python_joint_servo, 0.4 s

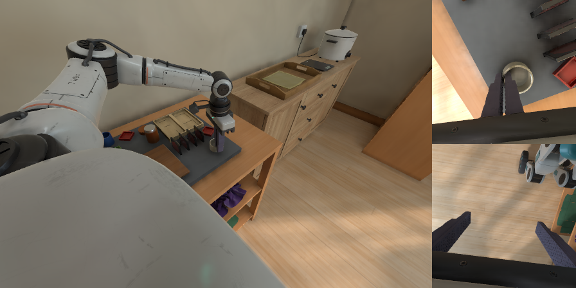R joints 14 99 24 131 -57 111 -131, 250 -351 302, 0 0 -100, 0 100 0, 128. L joints 98 69 -114 95 92 -73 10, 449 417 50, 0 0 -100, 26 97 0, 5. Torso joints 359. Base. Head 49 44. Camera 124 62 532, 47 54 -69, 75 -66 0
right.servo_j([0.236, 1.725, 0.428, 2.289, -0.986, 1.941, -2.294])
right.gripper.move(0.128)
left.servo_j([1.717, 1.197, -1.997, 1.656, 1.603, -1.275, 0.179])
left.gripper.move(0.005)
torso.move(0.359)
base.move(0.000, 0.000, 0.000)
head.move(0.855, 0.766)

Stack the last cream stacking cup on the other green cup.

right.servo_j([0.236, 1.726, 0.428, 2.289, -0.985, 1.940, -2.294])
left.servo_j([1.848, 1.219, -2.006, 1.681, 1.650, -1.384, 0.174])
left.gripper.move(0.000)
